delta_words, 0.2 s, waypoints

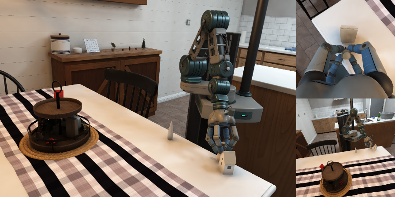R 329 488 805, 4 84 -55, -77 37 51, 23, tips 0 -18 157, 21 0 157, 0 24 158, -22 0 157. Camera 544, 2 34 94, 100 -6 0

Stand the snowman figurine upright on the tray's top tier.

R left 3 up 15 away 1 tipaway 0 close 15t500505498i493500497m500489495r508500497
